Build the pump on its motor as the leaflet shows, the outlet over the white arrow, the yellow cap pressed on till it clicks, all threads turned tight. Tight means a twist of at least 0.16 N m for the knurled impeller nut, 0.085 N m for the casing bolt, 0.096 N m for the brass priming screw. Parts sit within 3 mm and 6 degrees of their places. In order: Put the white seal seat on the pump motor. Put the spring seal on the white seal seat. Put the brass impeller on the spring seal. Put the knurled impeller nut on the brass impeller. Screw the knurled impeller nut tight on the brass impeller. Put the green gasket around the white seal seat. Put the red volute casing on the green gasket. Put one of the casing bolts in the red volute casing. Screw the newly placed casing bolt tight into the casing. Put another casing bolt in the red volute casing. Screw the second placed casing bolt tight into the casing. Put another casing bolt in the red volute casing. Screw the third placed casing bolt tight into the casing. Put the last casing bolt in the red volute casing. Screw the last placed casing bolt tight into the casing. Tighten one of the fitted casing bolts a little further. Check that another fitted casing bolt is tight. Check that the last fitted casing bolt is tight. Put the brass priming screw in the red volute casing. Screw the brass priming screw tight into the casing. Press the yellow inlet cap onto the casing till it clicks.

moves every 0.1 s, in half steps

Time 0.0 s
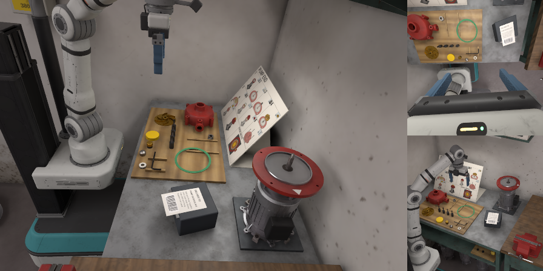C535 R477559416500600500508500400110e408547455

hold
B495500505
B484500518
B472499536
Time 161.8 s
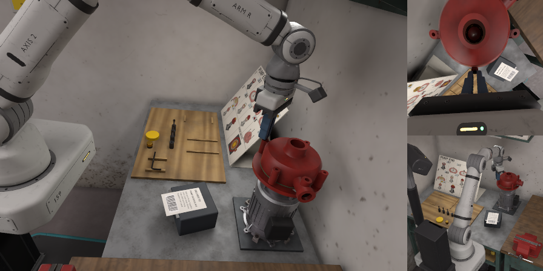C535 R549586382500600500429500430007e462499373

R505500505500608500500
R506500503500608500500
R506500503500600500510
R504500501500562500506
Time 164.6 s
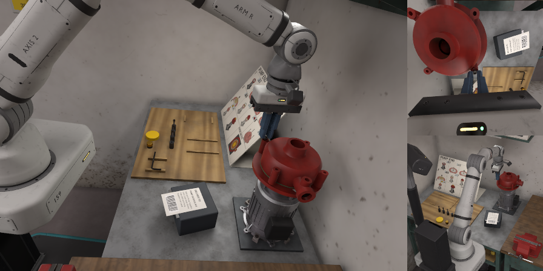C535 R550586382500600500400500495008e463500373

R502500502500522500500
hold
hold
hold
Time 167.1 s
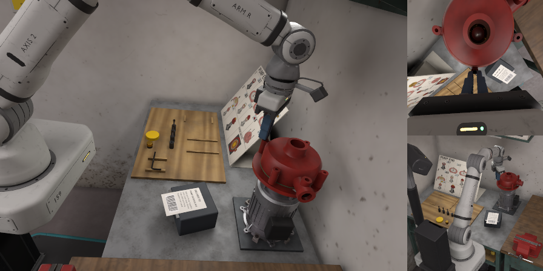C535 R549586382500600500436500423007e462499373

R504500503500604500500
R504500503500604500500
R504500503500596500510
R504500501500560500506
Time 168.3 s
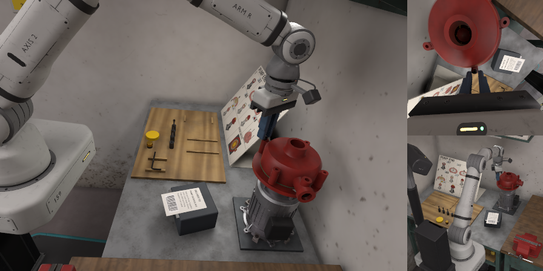C535 R549586382500600500425500434013e462499373

R497500495502398500500
R497500493500398500500
R497498495498404500486
R498498498500440500500
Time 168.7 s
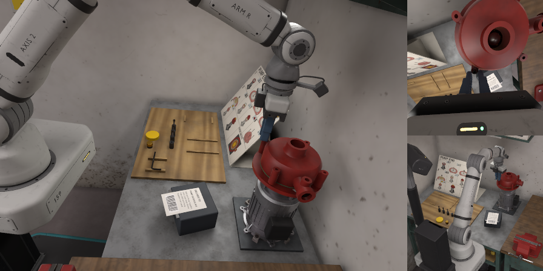C535 R549586381500600500490500401013e462499372

R500500500
R500500500500498500500
R500500500500508500500
R502500502500542500500
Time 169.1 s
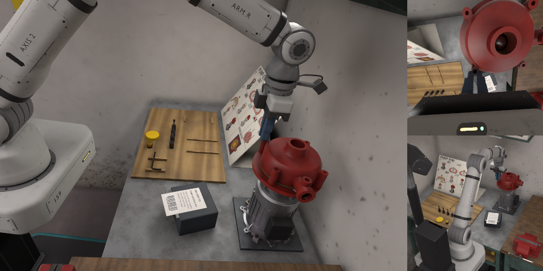C535 R549586381500600501497501400007e462499372

R501500504500580500500
R503500505500598500500
R503500505500600500500
R504500503500600500500
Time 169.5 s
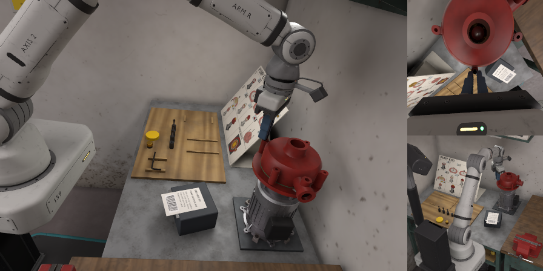C535 R549586382499600500436500423007e462499373

R506500503500600500500
R506500501500600500500
R506500501500594500510
R504500501498560500506
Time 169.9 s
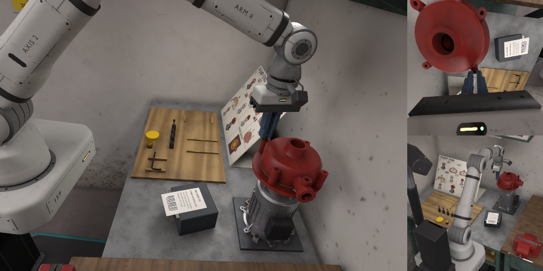C535 R550586382499600501401499487008e463500373

hold
hold
R498500500
hold
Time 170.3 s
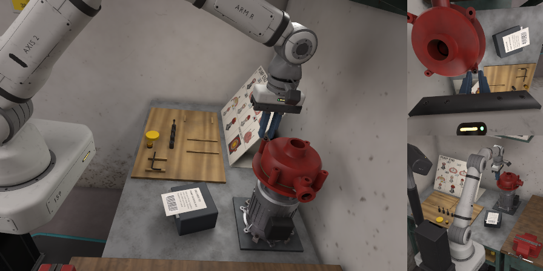C535 R550586382499600500400499496013e463500373

hold
hold
R498498500502458500500
R496498497502416500500
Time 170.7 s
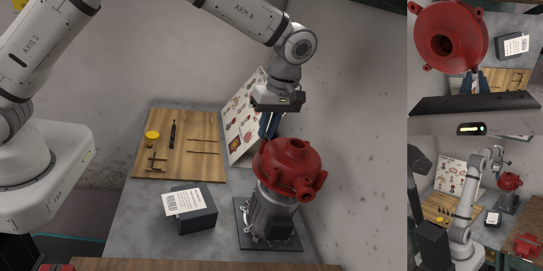C535 R550586382499600501403499474013e463500373

R494500497500400500500
R494500497500398500500
R494500497500398500500
R497500495500398500500
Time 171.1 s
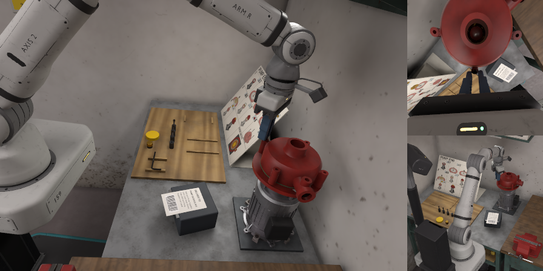C535 R549586382499600500448500415013e462499373

R497500493500398500500
R499500494500406500486
R499498496500440500500
hold
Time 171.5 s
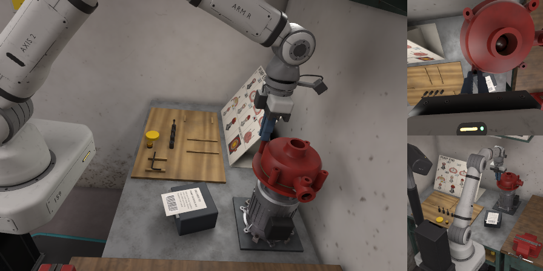C535 R549586381499600500501500400009e462499372

hold
R498500500500508500500
R500500502500544500500
R499500504500582500500
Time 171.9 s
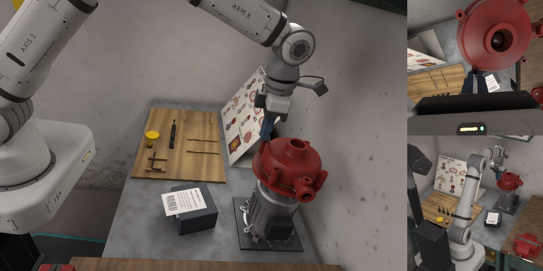C535 R549586381500600500479500402008e462499372

R501500504500598500500
R501500504500600500500
R503500505500602500500
R503500505500602500500
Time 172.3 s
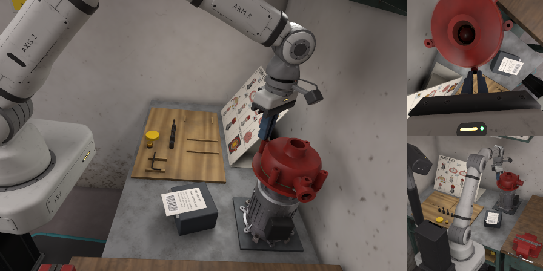C535 R549586382500600500417500444008e462499373

R504500503500602500500
R504500503500594500510
R502500502500560500505
hold
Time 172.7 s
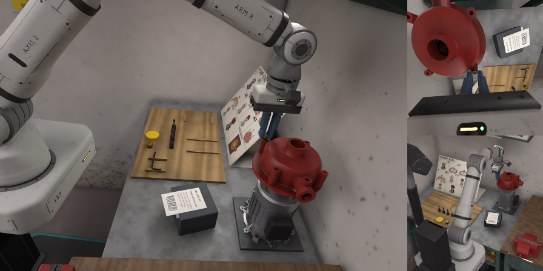C535 R550586382500600500400500496014e463500373

R500500500
R500498498500492500500
R498498500500458500500
R494498499500422500500
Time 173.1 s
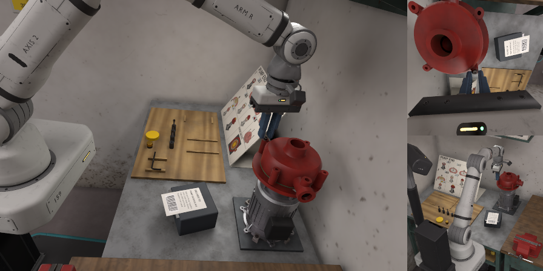C535 R550586382500600500403500475013e463500373

R494500497500404500500
R495500495500400500500
R496500497500400500500
R496498497500400500500
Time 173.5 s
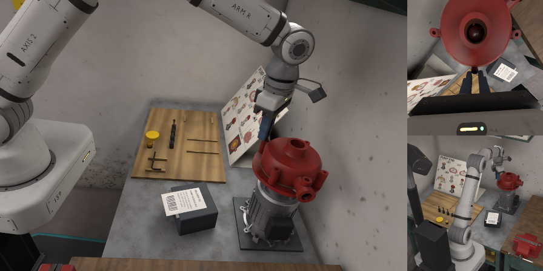C535 R549586382500600500446500416013e462499373

R497500495500402500500
R497500493500408500487
R499500496500442500500
hold
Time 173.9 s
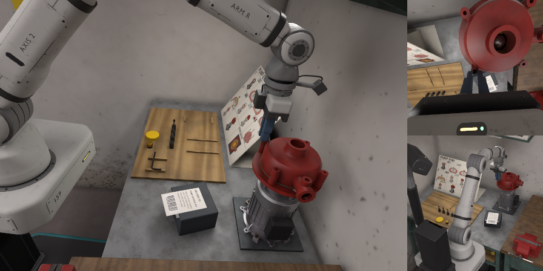C535 R548586381500600500497500400009e462498372

R500500500500496500500
hold
hold
R500500500500508500500
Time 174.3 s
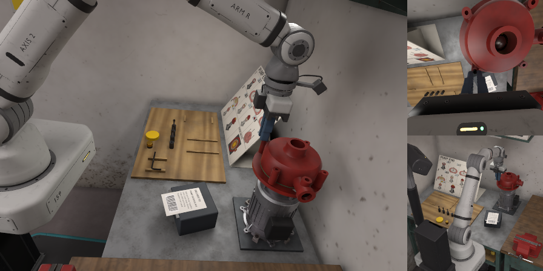C535 R548586381500600500497500400008e462498372

R502500502500542500500
R501500504500578500500
R501500504500596500500
R503500505500598500500
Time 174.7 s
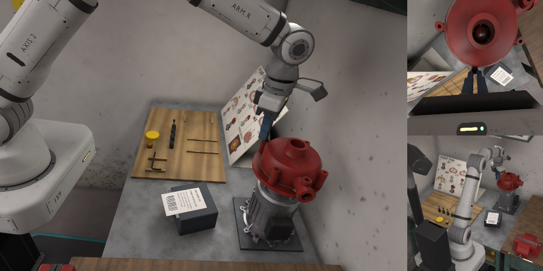C535 R549586382500600500443500418008e462499373

R503500505500598500500
R504500503500598500500
R504500503500598500500
R504500501500592500510
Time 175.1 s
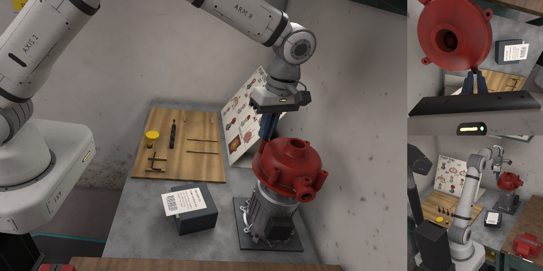C535 R550586382499600500403499477008e463500373

R502500500500558500506
hold
hold
hold
hold
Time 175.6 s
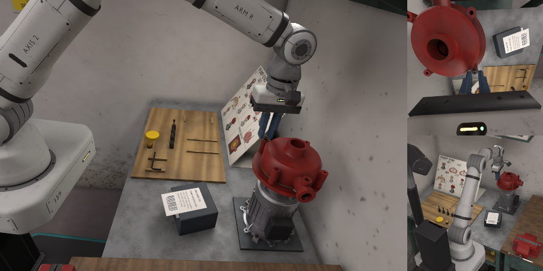C535 R550587382499600500400499494014e463500373

R498498500500450500500
R496498497500402500500
R494498497502384500500
R495500495502382500500
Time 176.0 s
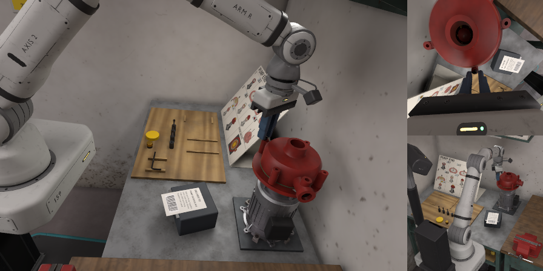C535 R549586382499600501427500432014e463499373

R497500493500380500500
R497500495500388500486
R498500498500432500500
R500500498500476500500
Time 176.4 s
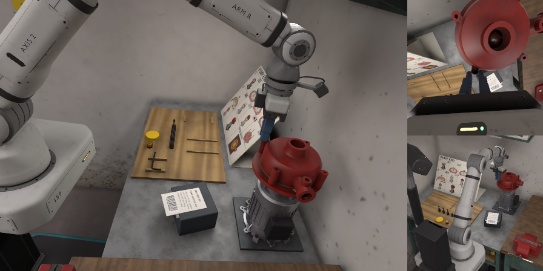C535 R549586381499600501482500402010e462499372

R500500500
hold
hold
R500500500500508500500
